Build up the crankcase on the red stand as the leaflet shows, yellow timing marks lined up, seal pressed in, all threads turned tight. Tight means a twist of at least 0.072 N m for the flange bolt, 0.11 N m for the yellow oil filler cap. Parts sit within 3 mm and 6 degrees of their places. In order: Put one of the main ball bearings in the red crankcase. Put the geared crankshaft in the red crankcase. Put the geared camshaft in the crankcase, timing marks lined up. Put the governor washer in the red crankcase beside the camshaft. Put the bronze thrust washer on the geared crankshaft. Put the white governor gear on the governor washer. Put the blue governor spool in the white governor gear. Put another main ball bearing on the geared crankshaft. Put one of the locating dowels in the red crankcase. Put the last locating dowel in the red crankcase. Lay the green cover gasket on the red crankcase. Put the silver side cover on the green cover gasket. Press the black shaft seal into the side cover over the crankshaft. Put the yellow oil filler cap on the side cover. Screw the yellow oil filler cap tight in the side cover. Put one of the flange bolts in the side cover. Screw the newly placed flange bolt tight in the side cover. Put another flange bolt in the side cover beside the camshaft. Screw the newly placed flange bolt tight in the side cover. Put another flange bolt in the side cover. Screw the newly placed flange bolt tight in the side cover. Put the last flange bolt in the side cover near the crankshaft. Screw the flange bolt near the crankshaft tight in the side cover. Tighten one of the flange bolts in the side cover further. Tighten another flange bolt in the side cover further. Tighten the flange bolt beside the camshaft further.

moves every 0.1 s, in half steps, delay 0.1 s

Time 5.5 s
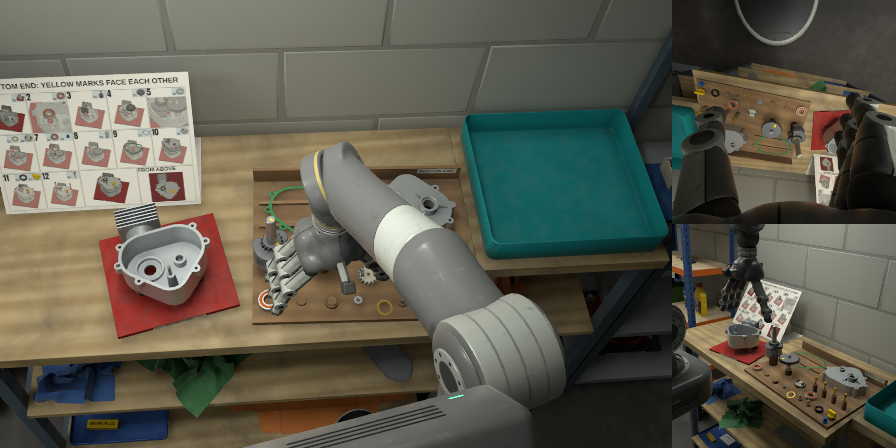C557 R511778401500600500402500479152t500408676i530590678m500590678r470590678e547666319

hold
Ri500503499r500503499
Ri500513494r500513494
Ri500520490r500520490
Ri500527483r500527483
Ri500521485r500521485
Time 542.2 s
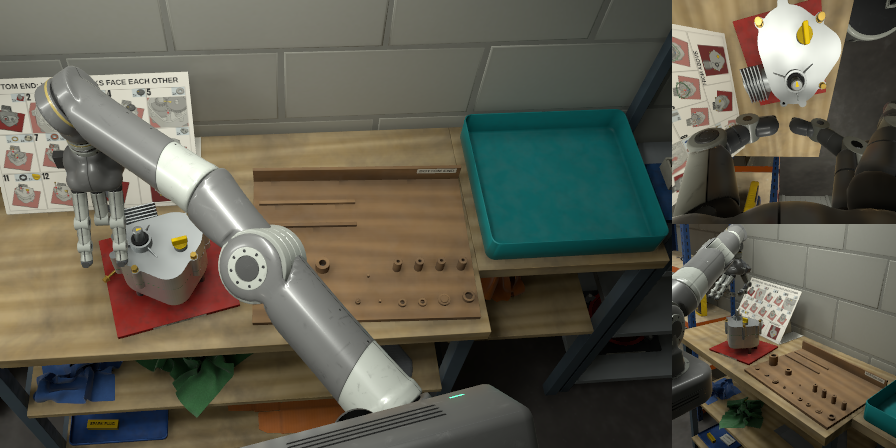C557 R414795447503600500506499400012t500481658i530625657m500517660r470623658e487738385

hold
hold
R502500501502538501500t500505500m500495500r500502498
R502500501502570501500e501504504
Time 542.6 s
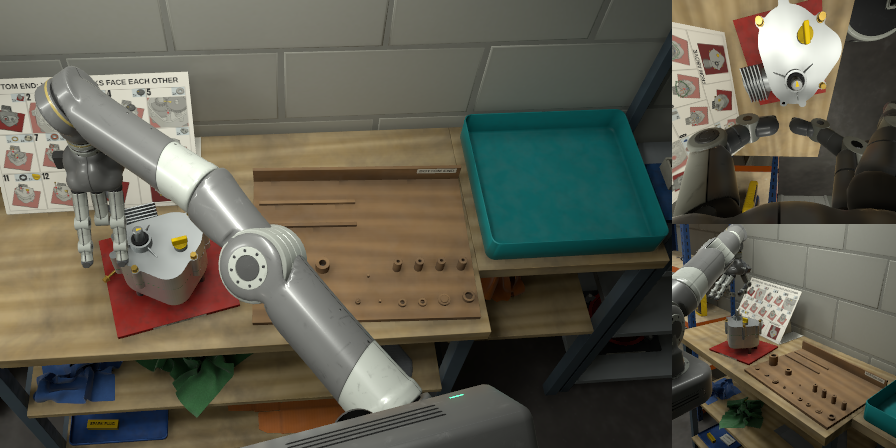C557 R414796447503600500502500400012t500481658i530625657m500517660r470623659e488737385

R502498501500554500500t500505500m500495500
R500500500500530500500t500504500m500495500
R500500500502548499500t500504500m500495500
R500500500502578499500t500504500m500496500
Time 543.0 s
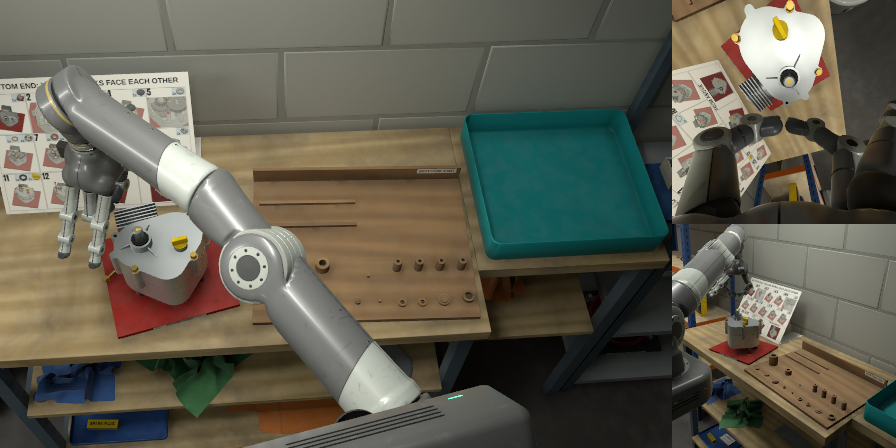C557 R414796447503600500463501407000t500487658i530625657m500510660r470622659e487739385

R498500499502592501500t500500499m500499499
R498500499502594501500t500501499i500497503m500496498r500501499
R504498501502576499500i500494505r500498501
R502498501502538501500t500502499i500494505r500497502
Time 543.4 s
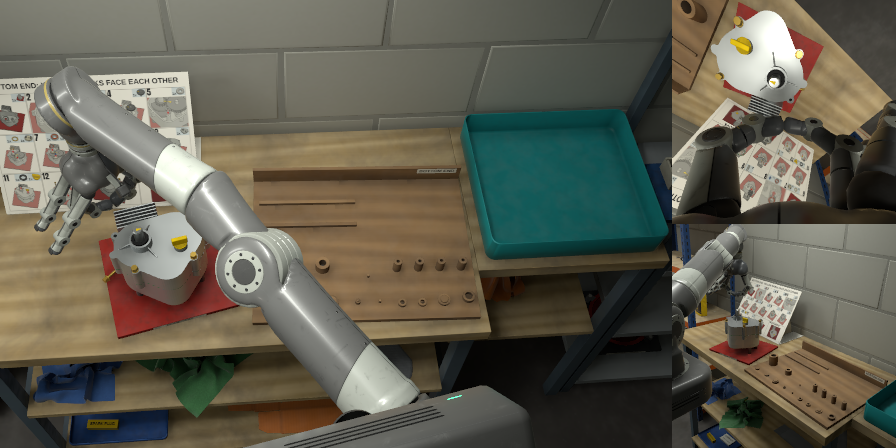C557 R414796448503600499413502451000t500488658i530624658m500508660r470621660e486740384

Ri500495504r500498502
Ri500494504r500501499
Ri500494504r500502498
R499500498500496500500t500501499i500497502m500498499r500503497
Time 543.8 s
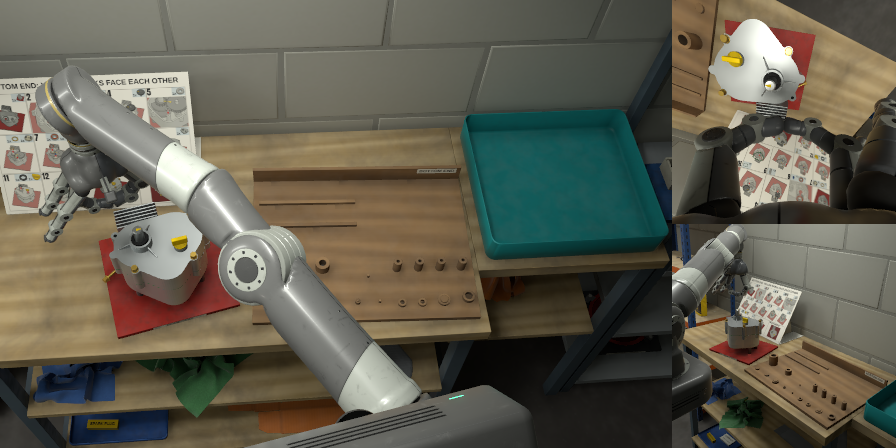C557 R414796448503600500408502460000t500488658i530615664m500508660r470615665e487739385

R501498498500492500500t500498500i500504497m500502500r500505496
R502498501498472499500t500495500i500509493m500507500
R500500500498436499500t500494500i500510492m500508500r500513489
R498502499498412499500t500495500r500510491e507500504
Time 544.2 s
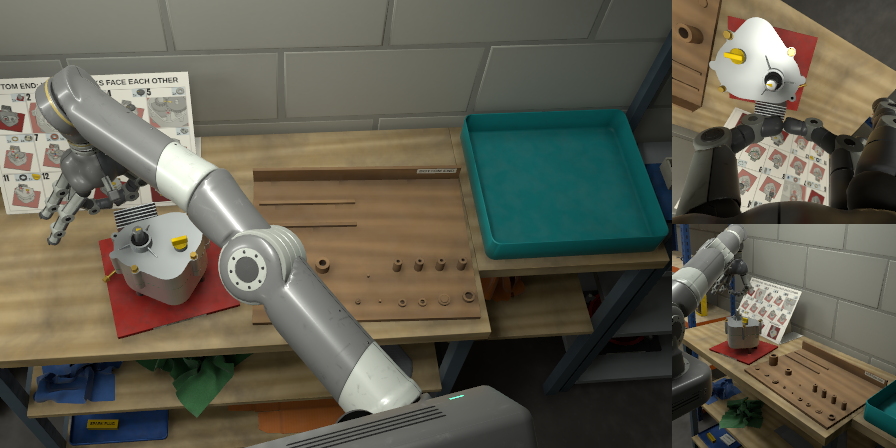C557 R414795448503600500417502445003t500485658i530620661m500512660r470616665e486739384

R502498501498406499500r500508493
R504500501496406501500
R501500498496404501500
R501500498498414499500r500501499
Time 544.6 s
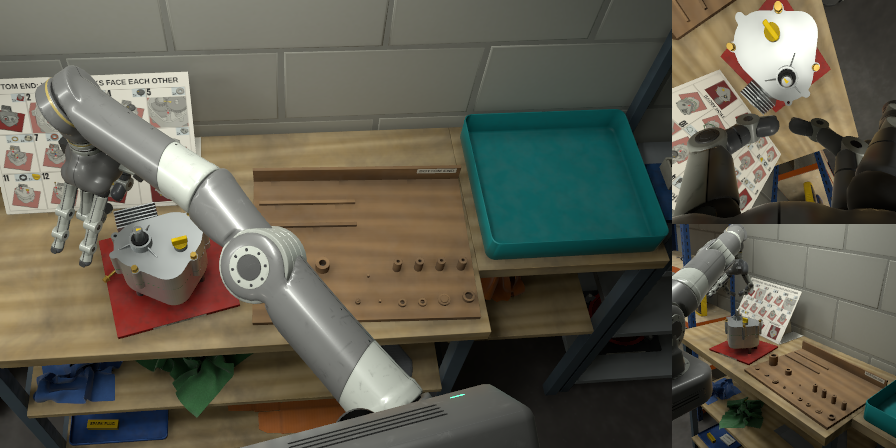C557 R414796448503600499475500403011t500482658i530624657m500516660r470624657e487739385

R502500501500450500500
hold
hold
R500500500500506500500
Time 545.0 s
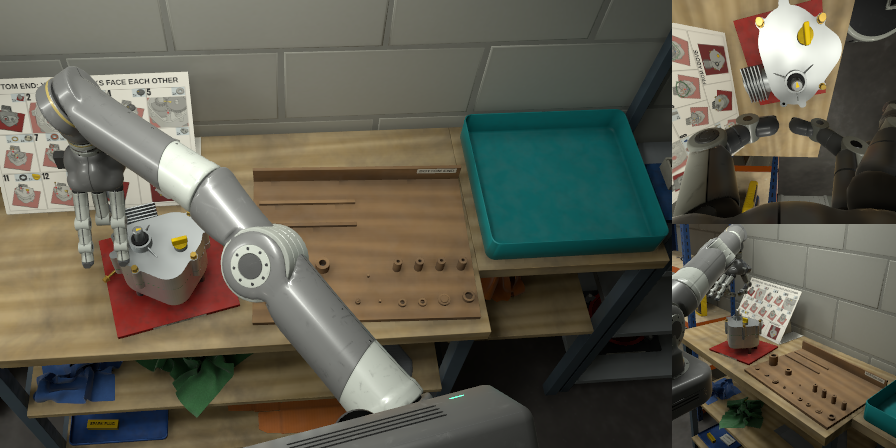C557 R414796447503600500506500400012t500481658i530624657m500516660r470625657e488738385

R500500500500528500500
R500500500502552501500
R498500499502564499500
R500498500502560501500
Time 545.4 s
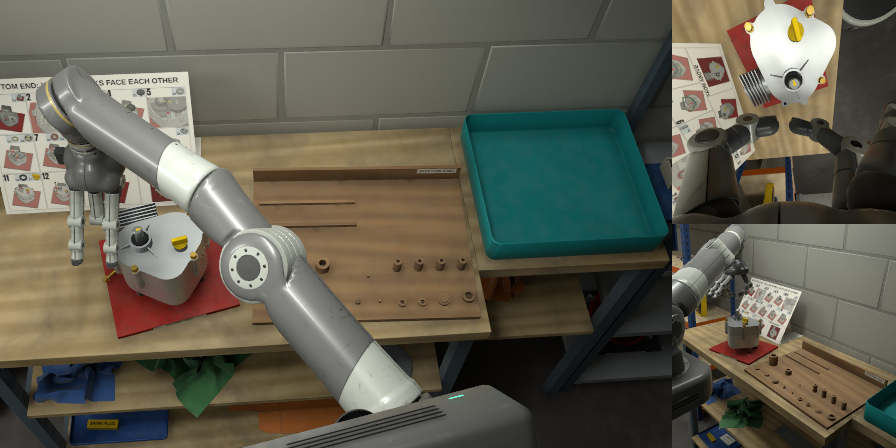C557 R414796448503600500479500402012t500481658i530624657m500516660r470625657e487739385

R498500499500536500500
R502498501500512500500
hold
R502498501
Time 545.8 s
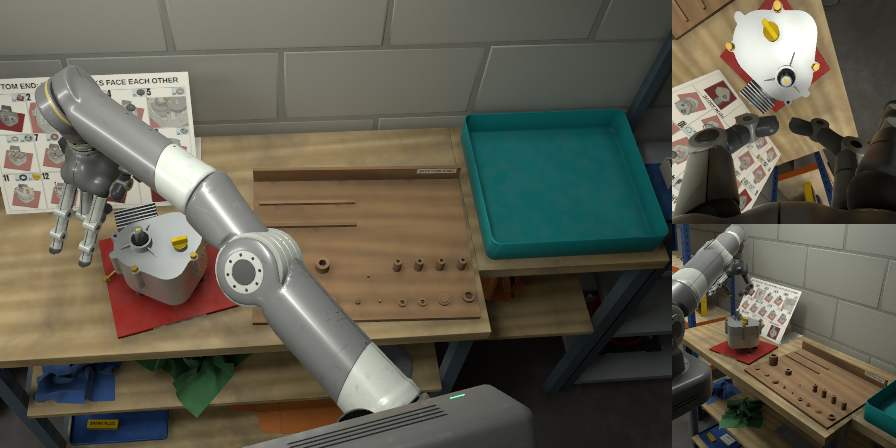C557 R414796447503600500457501410012t500481658i530624657m500516660r470625657e487738385

Rt500504500m500496500
Rt500505500m500495500
Rt500505500m500495500
Rt500504500m500495500
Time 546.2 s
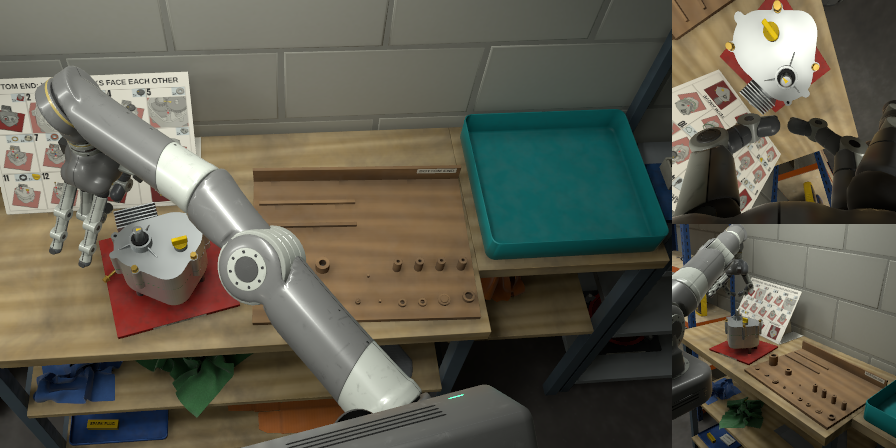C557 R414796448503600500457501410005t500485658i530624657m500513660r470625657e487739385

Rt500504500m500495500
Rt500504500m500496500
Rt500501500m500499500
R500500500500504500500t500501499i500498502m500496498r500498502
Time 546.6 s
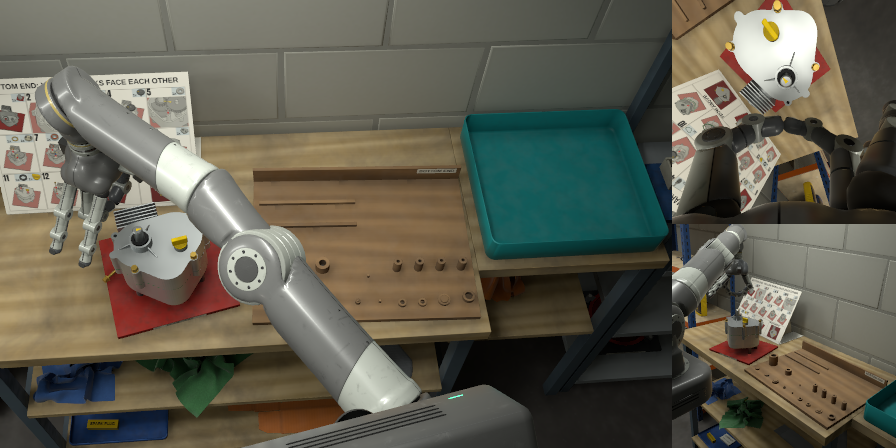C557 R414796448503600500457501410000t500488658i530624657m500509661r470625657e487739385

R500500500500514500500t500501499i500494505r500495504
R500500500502542501500i500493506r500495505
R500498500502572499500i500492506r500495504
R502498501502586499500i500493505r500494505e497510497
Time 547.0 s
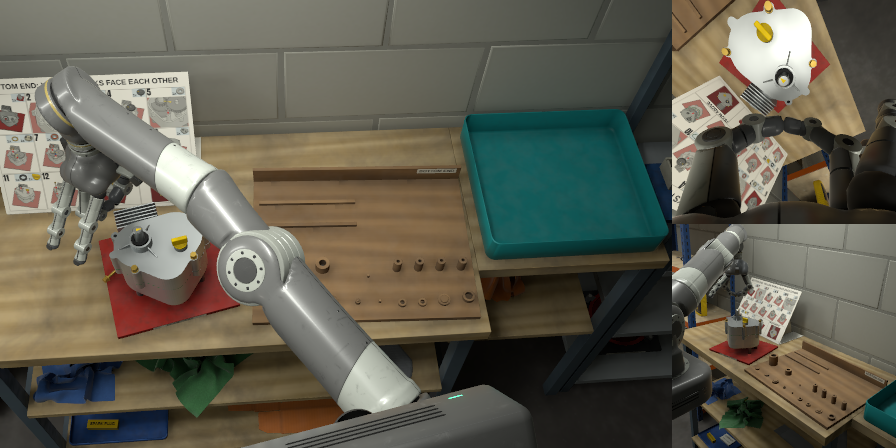C557 R414796448503600500437502422000t500488658i530619662m500508660r470620661e486739384

R498502499502582501500i500494504r500494504
R501500502502550501500i500496503
R502498501500516500500r500497502
Rr500497502
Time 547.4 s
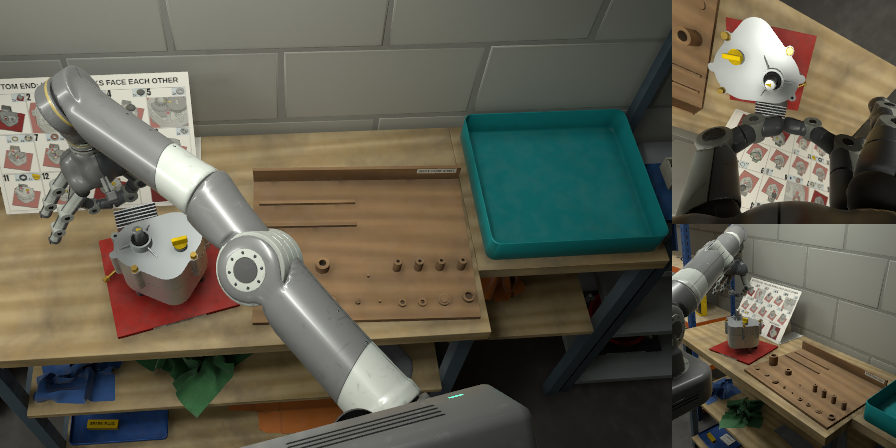C557 R414796448503600500408503460000t500488658i530612667m500508660r470613666e486740384

Ri500499501
hold
R502500499500494500500t500499499i500503498m500500499r500503498
R501498498500482500500t500496500i500509493m500505500r500509493
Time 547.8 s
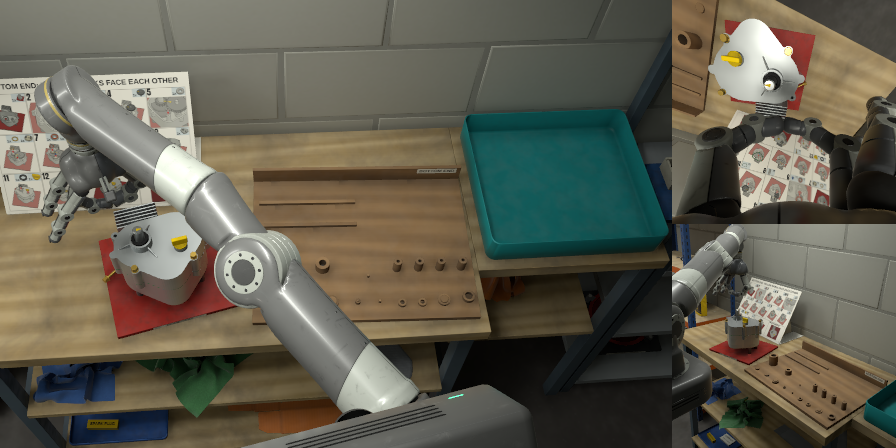C557 R414796448503600499409503459000t500488658i530611668m500508660r470611668e486740384

R500498500500452500500t500494500i500513490m500508500r500513490
R500498500498420501500t500494500m500507500
R500500500496406501500t500496500r500506495
R500500500498404499500
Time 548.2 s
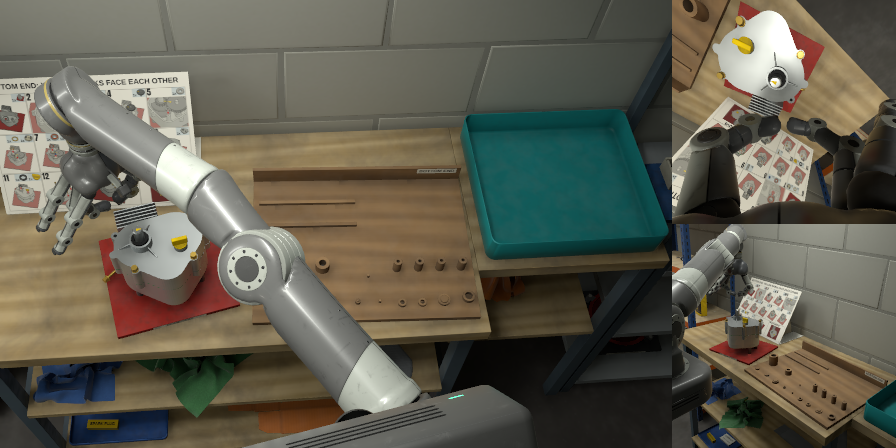C557 R414795448503600500436501424010t500482658i530624658m500515660r470623658e486739384

R501500498498404499500
R502498499498406501500
R502500501498434501500
hold
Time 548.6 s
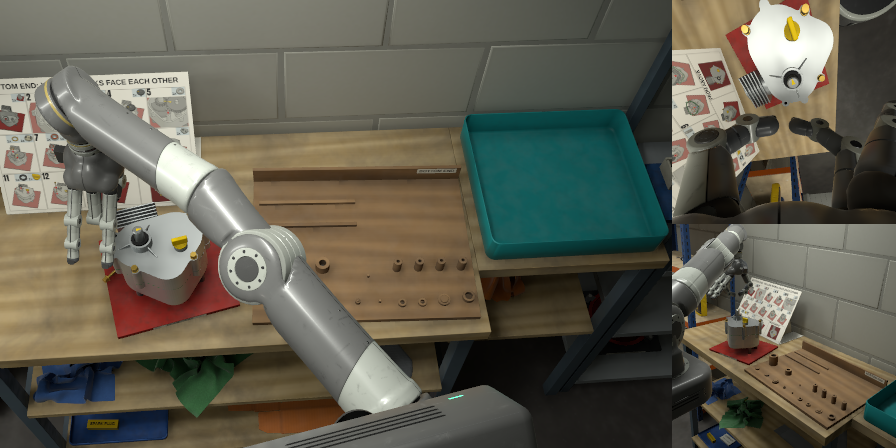C557 R414795447502600500501500400012t500481658i530624657m500516660r470625657e488738385

R498502499500496500500
hold
R502498501500502500500t500503500m500498500
R502498501500510500500t500506500m500495500
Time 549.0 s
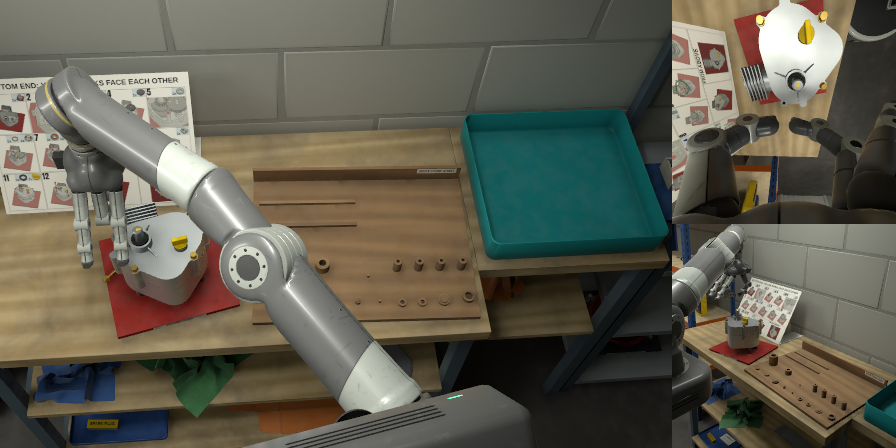C557 R414796448503600500507500400012t500481658i530624657m500516660r470625657e487738385

R501500498500522500500
R501500498500522500500t500505500m500495500
R500500500500516500500t500504500m500495500
R500500500501536498500t500504500m500495500
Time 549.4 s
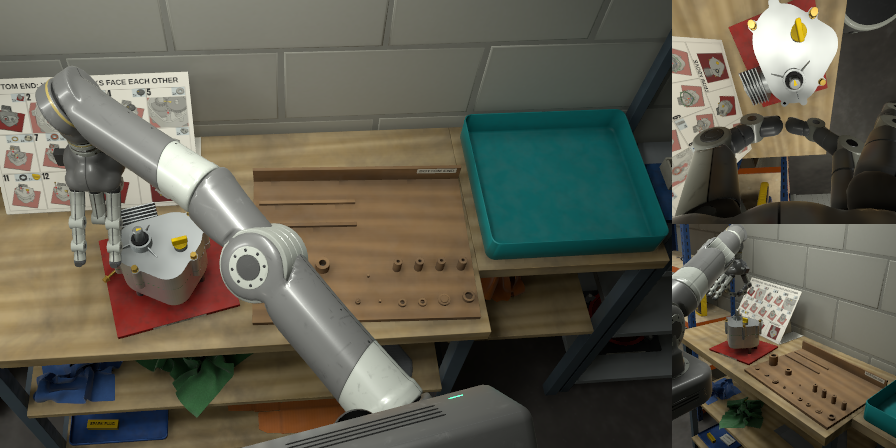C557 R414796447503600500493500400000t500487658i530624657m500511660r470625657e487738385

R500500500502568499500t500499500m500499500e499508502
R498500499504588499500t500501499i500499501m500496498r500497502
R501498502504592501500t500502499i500496503r500493506
R500500500502592501500t500503498i500495504m500495497
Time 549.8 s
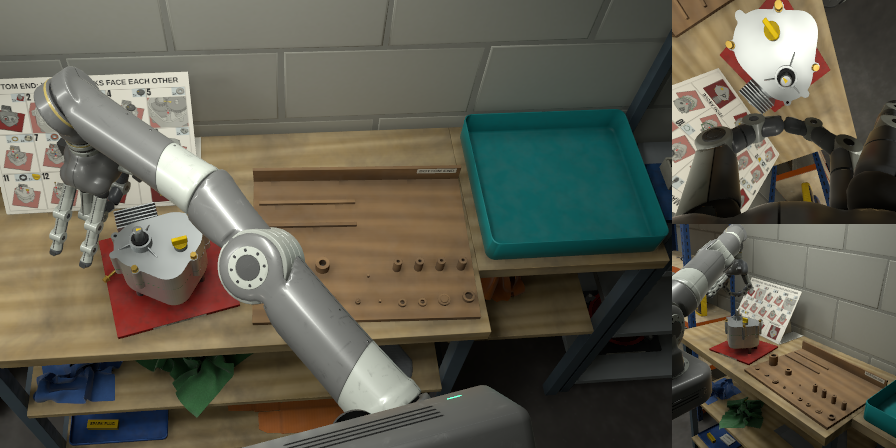C557 R414796448503600500443502418000t500488658i530624658m500508660r470623658e487739385

R500500500502590501500t500502499i500495504m500497498r500494505
R500500500502564501500i500493506r500493505
R502498501500526500500i500493505r500493505
R502498501500504500500i500496503
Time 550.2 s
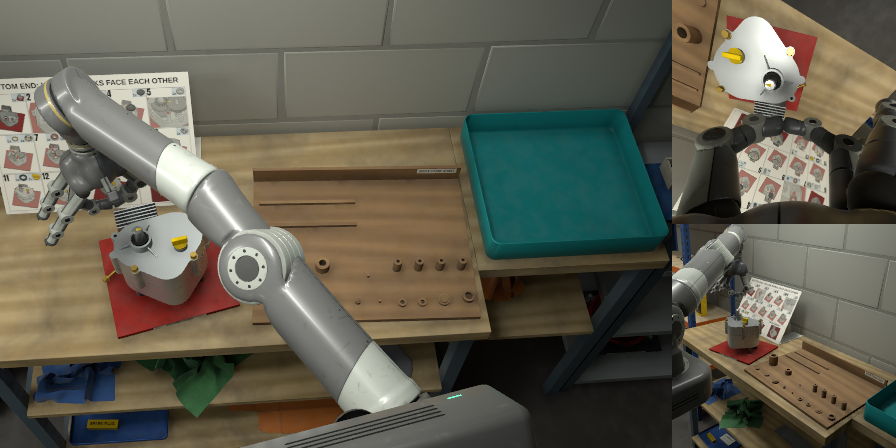C557 R414796448503600500408503460000t500489658i530617664m500508660r470614665e486739385

hold
Ri500498501
Rt500501499r500499501
R500498500500496500500t500500499i500500499m500499499r500501499
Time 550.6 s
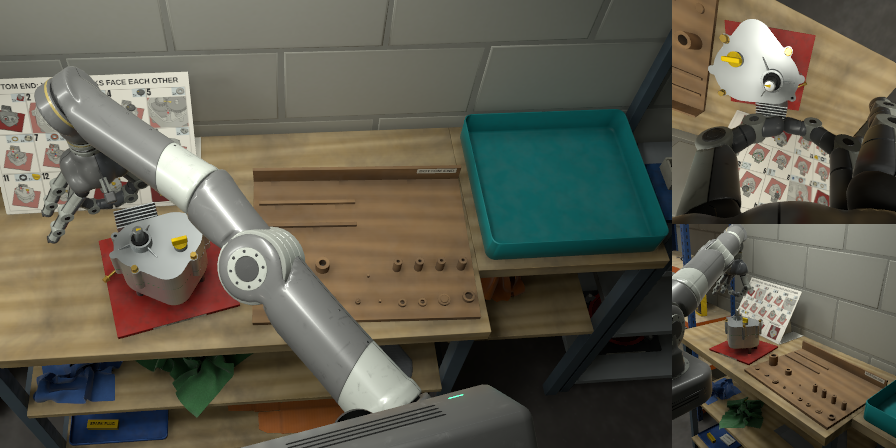C557 R414796448503600500408503460000t500489658i530612667m500508660r470611667e487739385

R500498500500488500500t500496500i500507495m500504500r500507495
R500498500498462499500t500493500i500511491m500508500r500512491
R500498500498428501500t500493500i500510492m500508500r500512491
R499502498498408501500i500507494
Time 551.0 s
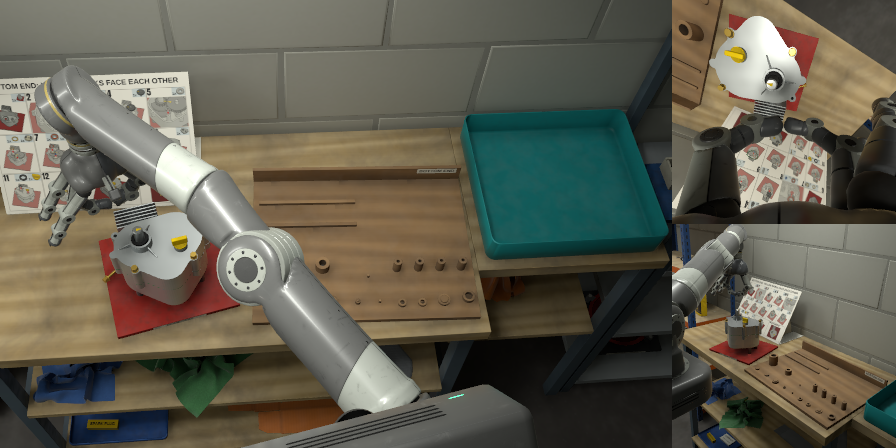C557 R413795448503600499419502441006t500484658i530619661m500513660r470620661e486739384

R504500501498404499500t500498500i500504497m500502500
R502500501498404499500
R499500498498404499500
R502500501498424499500
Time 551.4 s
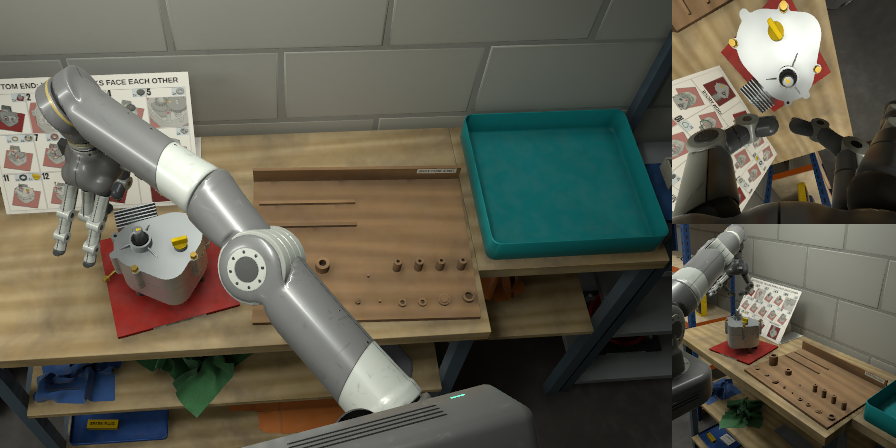C557 R414796447503600500481500402012t500481657i530625656m500517660r470624658e487738385

R502500501498464499500
hold
R500500500500500500500
hold
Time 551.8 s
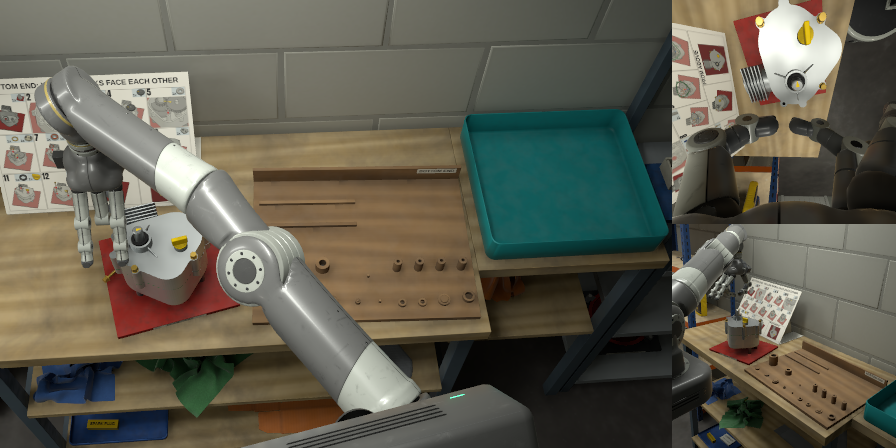C557 R413796447503600500506499400013t500481657i530625657m500517660r470624658e487739384

R502498501
R500500500500490500500t500506500m500495500e507502504
R501502496499474502500e521490516
R503500497499478502500m500495500
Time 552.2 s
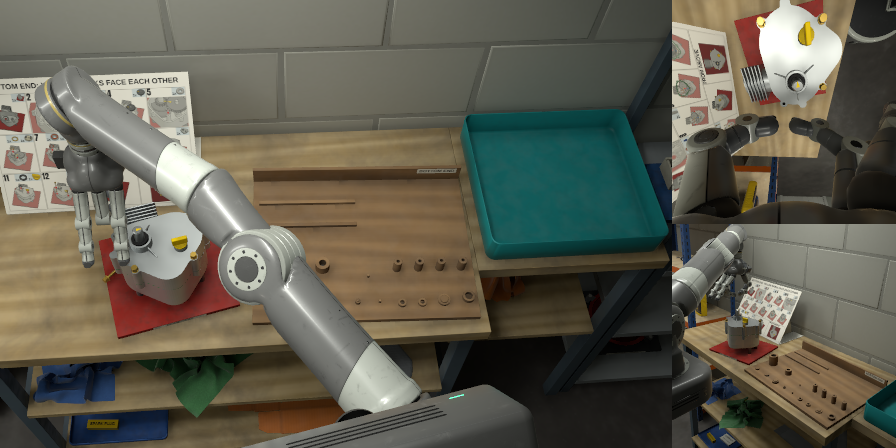C557 R414796447503600500513499401008t500483658i530625657m500514660r470624658e489738386

Rt500504500m500495500
Rt500503500m500495500
Rt500503500m500496500
Rt500499500m500499500
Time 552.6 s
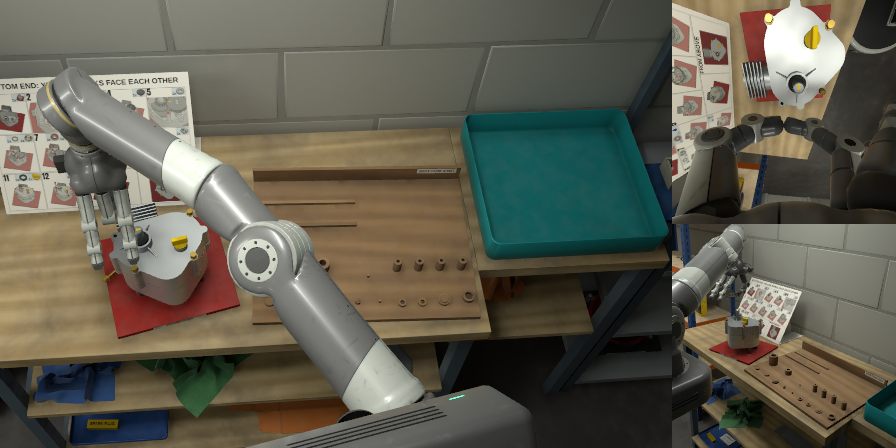C557 R414796447502600500519500402000t500488658i530625657m500509660r470624658e490737387

R502500501m500500499
R502500499500496500500t500497500m500503500
R503500497502490501500t500495500m500506500
R502498499502492501500t500495500m500507500
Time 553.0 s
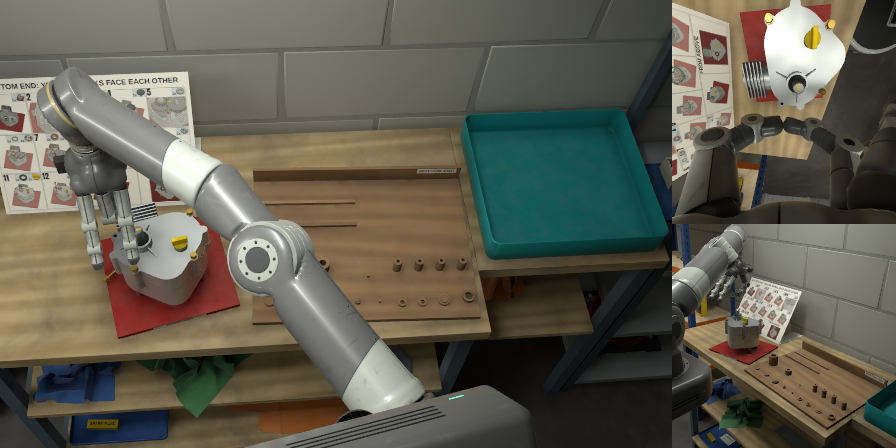C557 R414796447502600500522500402001t500486658i530625657m500510660r470624658e492735388

hold
hold
hold
hold
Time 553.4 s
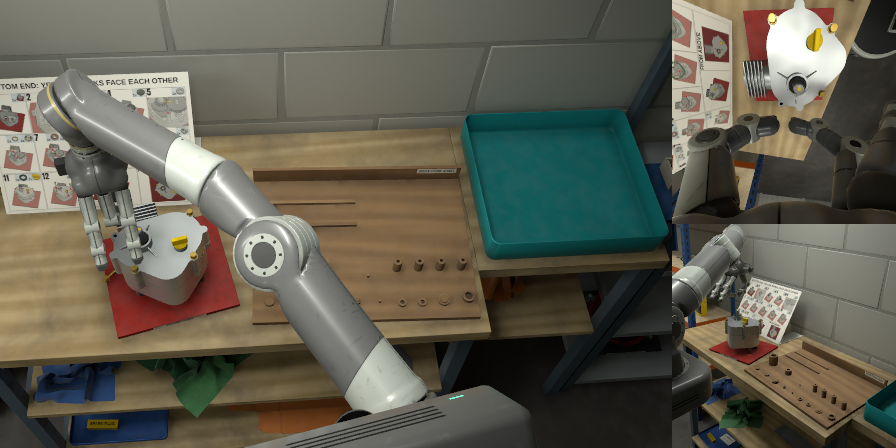C557 R414796447502600501524500403011t500482658i530625657m500516660r470624658e492735388

R500500500500540500500
R500500500502578501500
R500500500502562501500
hold
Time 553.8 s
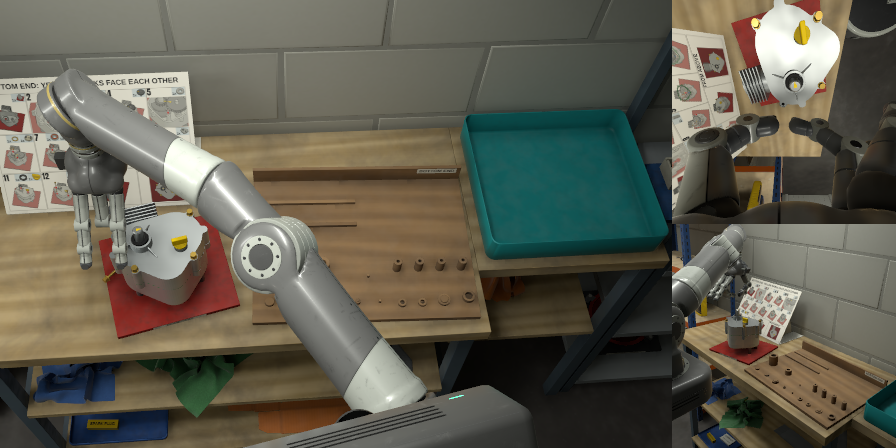C557 R414796447502600501489501401011t500482658i530625657m500516660r470624658e492735387

R500500500499504502500
hold
hold
Rt500504500m500497500
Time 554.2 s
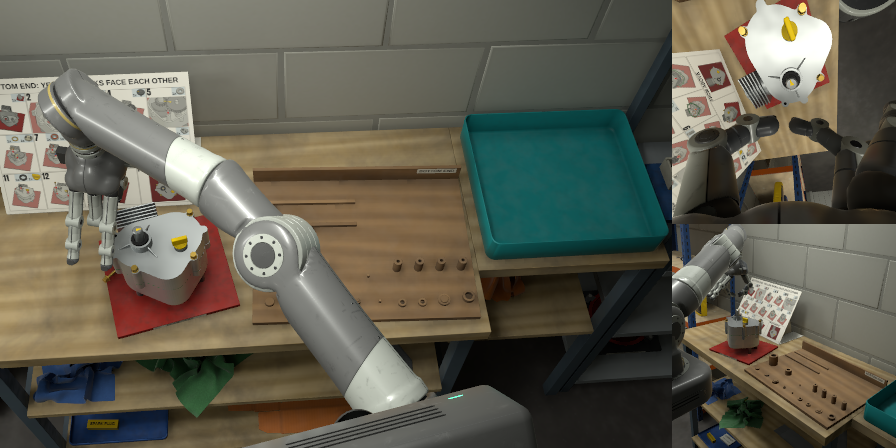C557 R414796447502600501484501401011t500482658i530625657m500516660r470624658e492735388

Rt500506500m500495500
Rt500506500m500495500
Rt500505500m500495500
Rt500504500m500495500
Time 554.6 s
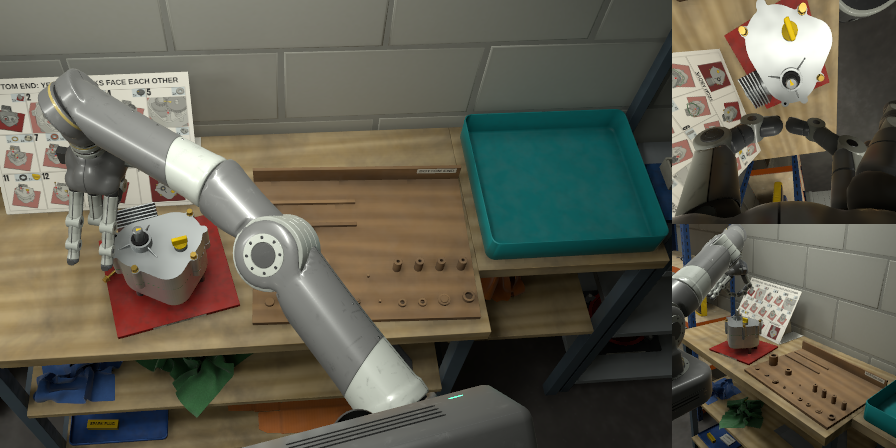C557 R414796447502600501484501401000t500488658i530625657m500511660r470624658e492735388

Rt500504500m500496500
Rt500501499i500498501m500497498r500499500
R500500500500502500500t500502498i500494505m500496497r500497502
R500500500500508500500i500494505r500496503
